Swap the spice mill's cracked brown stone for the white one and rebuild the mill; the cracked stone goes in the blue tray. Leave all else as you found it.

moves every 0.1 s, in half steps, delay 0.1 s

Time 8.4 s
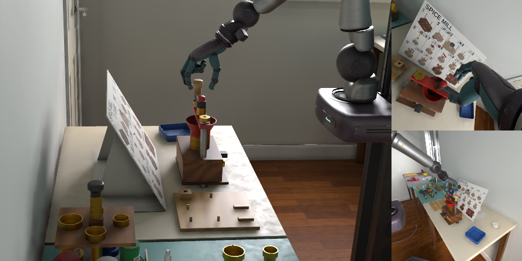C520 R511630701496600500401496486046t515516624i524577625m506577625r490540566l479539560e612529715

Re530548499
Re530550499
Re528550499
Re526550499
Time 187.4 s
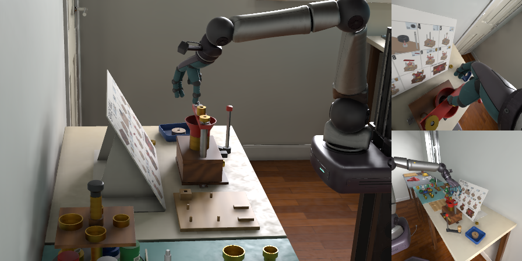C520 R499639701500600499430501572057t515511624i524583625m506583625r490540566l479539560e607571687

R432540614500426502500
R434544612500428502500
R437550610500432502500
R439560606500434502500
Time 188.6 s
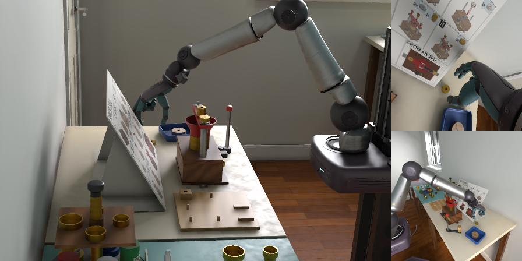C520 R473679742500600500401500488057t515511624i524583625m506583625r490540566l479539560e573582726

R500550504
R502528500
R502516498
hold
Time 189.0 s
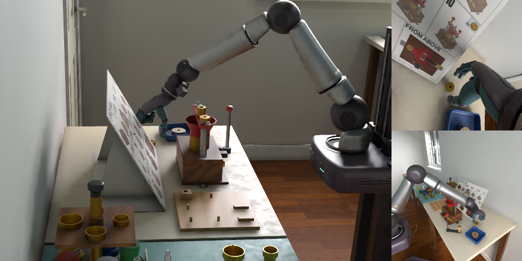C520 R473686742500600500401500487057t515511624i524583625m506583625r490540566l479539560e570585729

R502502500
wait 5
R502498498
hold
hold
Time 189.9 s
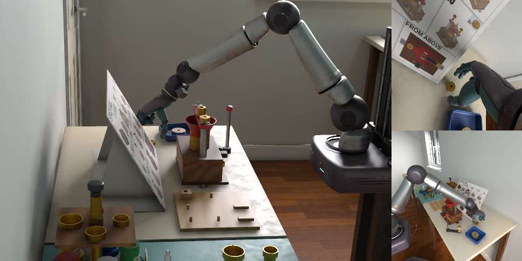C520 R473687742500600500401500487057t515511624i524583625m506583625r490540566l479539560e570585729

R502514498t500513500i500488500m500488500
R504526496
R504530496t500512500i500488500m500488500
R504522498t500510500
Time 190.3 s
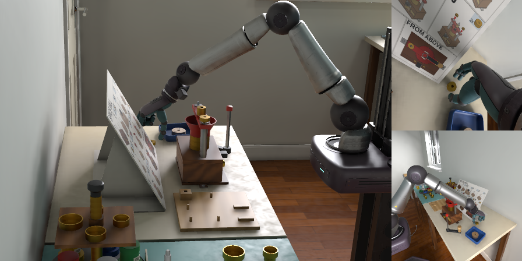C520 R473689742500600500401500487040t515519624i524574626m506574626r490540566l479539560e569585730

Rt500503500i500494500m500495500
Rt500503500i500494500m500495500
Rt501505499i499496499m500496499
Rt502524492i498489496m500489495r500500498l500500498
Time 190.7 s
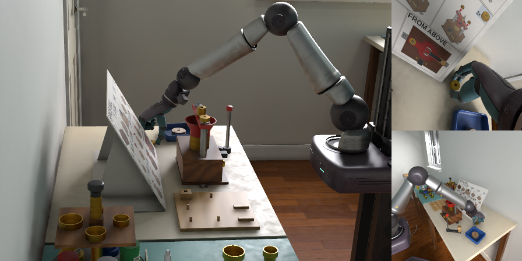C520 R473691742500600500401500487026t515526625i524566626m506567626r490540566l479539560e569586731

Rt504535485i497484494m499484492r500500497
Rt503531487i498485495m499486494l501500497
Rt503530488i498484495m500486494r500500497
Rt503529489r500500497l501500498
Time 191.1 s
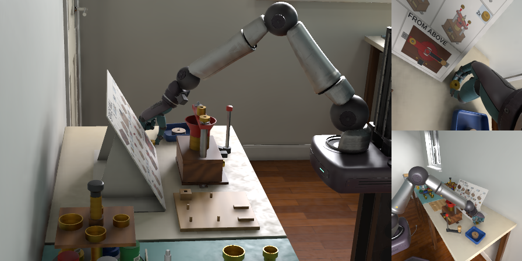C520 R474692742500600500401500487020t515530624i523566625m505565624r490540564l479539557e569586731

R502496500t504533485i497481493m500484493l500500498
R502494500r500500497l500500498
R502488500t504532486i498482494m499485494l500500498
R502480500i498482494r500501497l500501498
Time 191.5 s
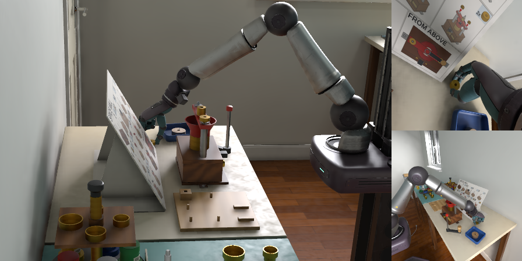C520 R474691742500600500401500487020t515530624i523565625m506565624r490540561l479540555e569586731

R508470501
R522458500
R540442500500498500500t503530488i497483494r500501498l500501498e542464480
R559420498500494500500t503531487i497482494
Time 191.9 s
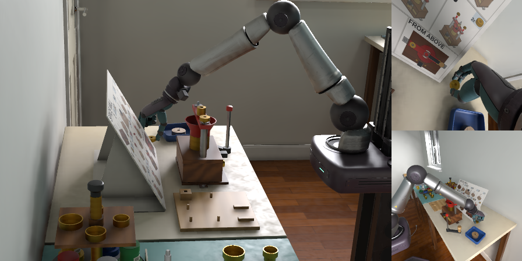C520 R474687742500600500401500487020t515530624i524566625m506565625r490541558l479541553e571584730

R569404493500490500500
R576394484500484500500r499501499
R577390472500478498500
R576390459500472498500t503529488i498483494m500485494r499501499
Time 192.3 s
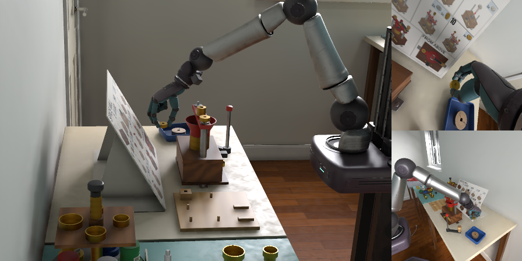C520 R485673741499600500402499482020t515530624i524566625m506565625r490542556l478541551e583575726

R572392447500466498500
R567394434500458500500m500486494r500501500
R562400424500452500500t503528489
R559402417498448500500i497484495
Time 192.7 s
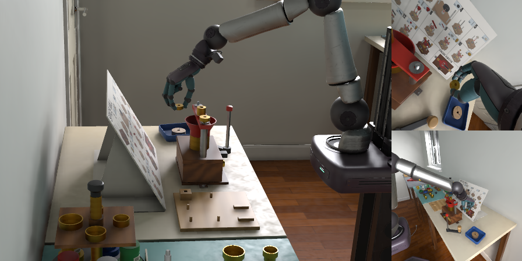C520 R497655733500600500406500465020t514530624i524565625m506566625r490543556l478541551e599569722

R553412417498450498500
R548424420498452498500
R541446434500460498500
R531472451500468500500t503527490i498485495m499487495
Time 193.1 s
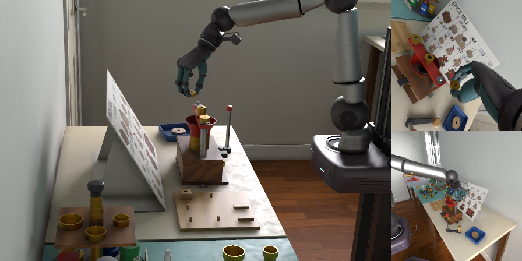C520 R506640719500600500420500440020t514530624i524565625m506566625r490543556l478542551e609566719

R521498468500480500500t503526490
R512516483
R505522492
R502518500t504526490
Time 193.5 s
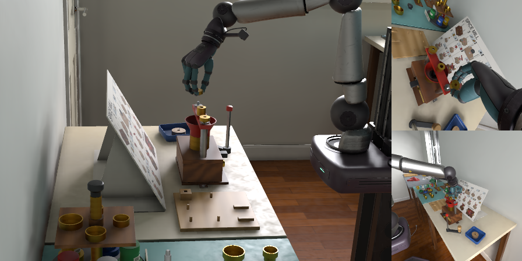C520 R510639712500600500430500429020t514530624i525565625m506566625r490543556l478542551e611566718

R502510502498500500500t504527489m500486494
R502504502
hold
Rt504528489i497484494
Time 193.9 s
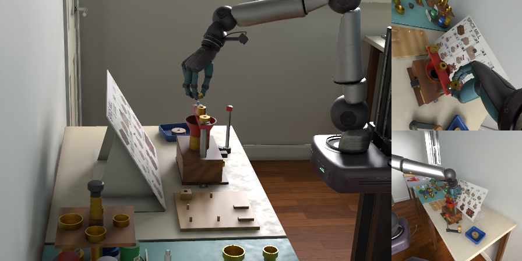C520 R510640712500600500430500429020t515530624i525565625m506565625r490543556l478542551e610566719

hold
hold
hold
Rt504530488i497483494m499485494
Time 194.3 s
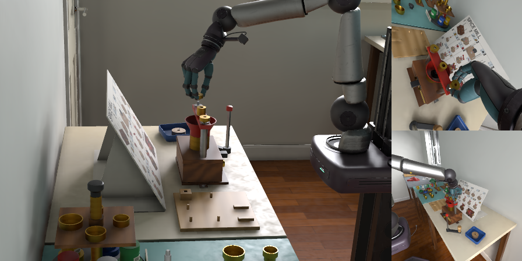C520 R510641712500600500430500429020t515530624i525565625m506565625r490543556l478542551e610566719

hold
hold
R504504502
R504508504
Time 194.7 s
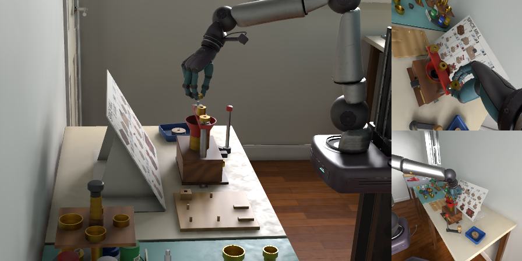C520 R510641712500600500430500429020t515530624i525565625m506565625r490543556l478542551e610566719

R504510504
R502508502
R502506502
R502506500
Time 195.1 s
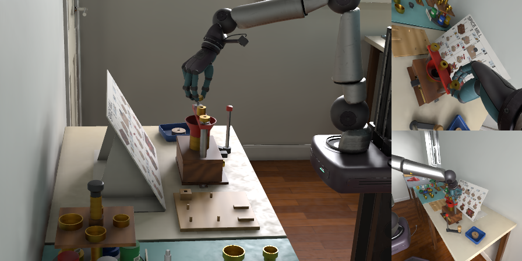C520 R510642712500600500430500429020t515530624i525565625m506565625r490543556l478542551e610566719

R502506500
R502508500
R502508500
R504506502
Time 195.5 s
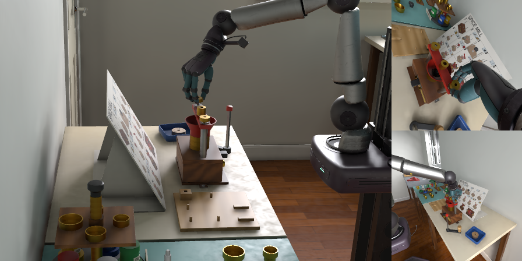C520 R510644712500600500430500429020t515530624i525565625m506565625r490543556l478542551e609566719

R504504502
R502502502
hold
R502500500
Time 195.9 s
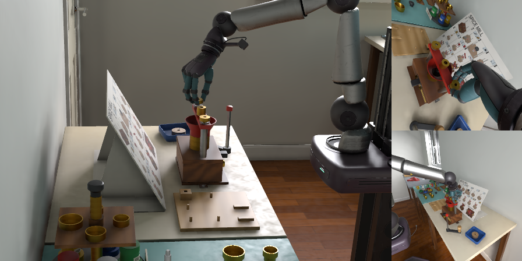C520 R510645712500600499430500429020t515530624i525565625m506565625r490543556l478542551e609566719

hold
Rt504529488i497484494m500486494
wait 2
R500500484t502515496i498492498m500493498
R497500470t499500500i501500500m499500500
R493500453t500498500i501502500m500502500
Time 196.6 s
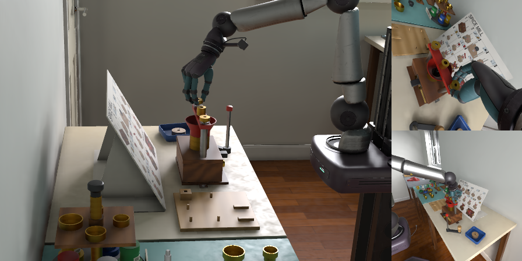C520 R510645712500600500430500429022t514528624i524564625m506565625r490543556l478542551e609566719

R485500446t501499499i501506500m500506500
R475500453t503500499i500508500m500507500r500499502l500499501
R463500466r500500504l501497503
R459500488t498506499i499503501r500499503l501498505
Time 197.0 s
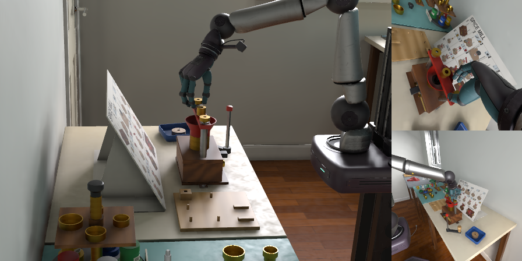C520 R508645704500600500430500429039t518517625i525570625m506570625r490542557l478541552e608566718

R459500508t496506499r500498506l500499503
R467500529t494505499l500500502
R480500540t493502500r500500503l500501503
R502500544t494499500r500500502
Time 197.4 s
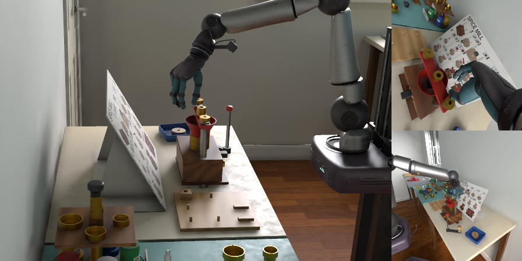C520 R501645706500600500430500429030t517527623i524572626m506572625r490541563l478539556e601568720

R520500540t495495501r500500502l500500503
R535500528t497493501
R543500510t500490502l501500501
R541500490t503489502m501501500r500500501l501500501
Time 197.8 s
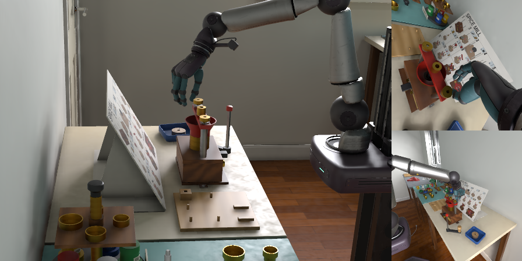C520 R503645711500600500430500429029t509528623i524572626m506572625r490541565l478539559e603567720

R535500471t507490502
R518500458t510495501
R498500456t510501501
R480500464t509507500
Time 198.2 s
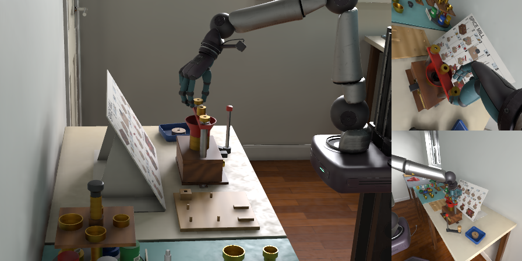C520 R508645707500600500430500429047t512511625i524572626m507573625r490541566l479539560e608566719

R466500476t505511500
R460500498t501513499
R462500516t497512499
R474498534t494509499
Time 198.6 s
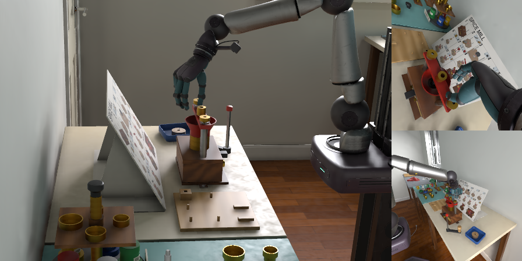C520 R503645703500600500430500429037t523520625i524572626m507573625r490541566l479539560e604567719

R490500543t492504499
R510500543t492499500
R526500537t493495501
R540500520t495491501
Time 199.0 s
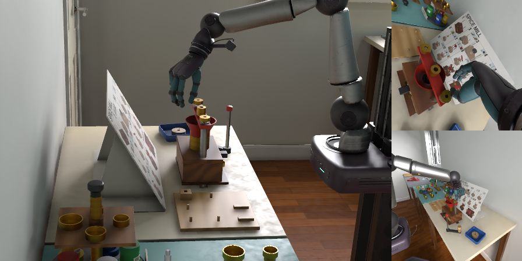C520 R501645709500600499430500429025t515532622i524572626m507573625r490541566l479539560e601568720

R546502503t498487502
R540502482t503485503
R530500465t508486503
R509500455t512494502
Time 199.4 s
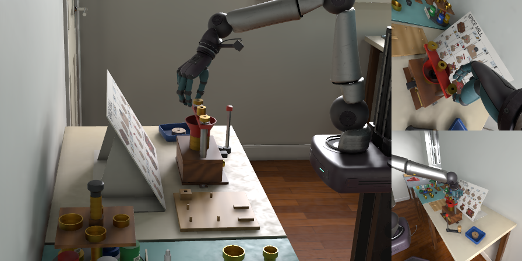C520 R507645710500600500430500429040t505518624i524572626m507573625r490541566l479539560e606567720

R489500455t512501501
R473500469500500500500t509508500
R463500484t505512499
R461498508t500513499
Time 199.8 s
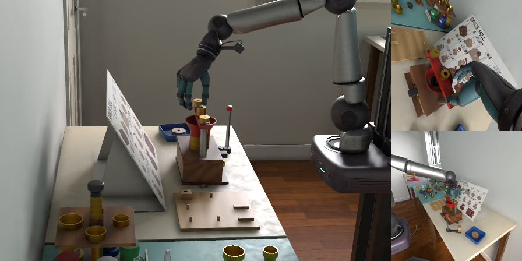C520 R506645703500600500430500429046t521511625i524572626m507573625r490541566l479539560e606567719

R465498525t496511499
R480498538t493508499
R499500546t491503499
R520502544t491498500
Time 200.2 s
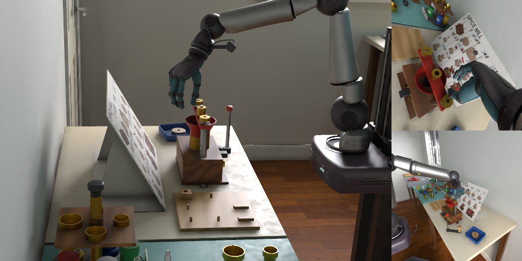C520 R501645706500600500430500429029t521528623i524572626m507573625r490541566l479539560e601568720

R536502538t493494501
R550502527t496489502
R555500516t500486503
R544500504t503486503
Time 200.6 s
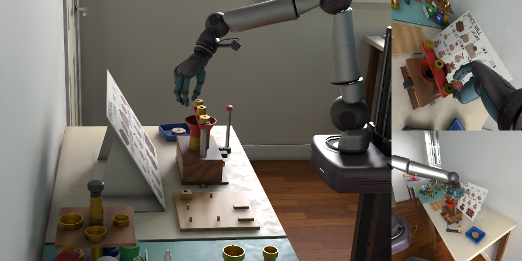C520 R506645712500600500430500429030t509527623i524572626m507573625r490541566l479539560e604567720

Rt505491502
R508500501t503499500
Rt503503500
hold
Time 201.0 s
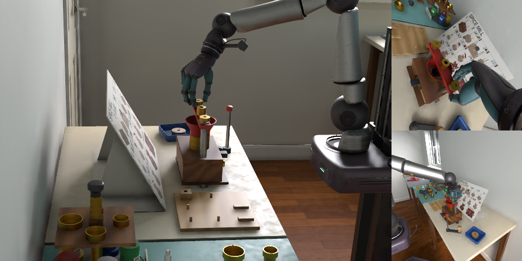C520 R510646712500600500430500429039t514519625i524572626m507573625r490541566l479539560e609566719

hold
hold
R501498486
R499498470
R492498455
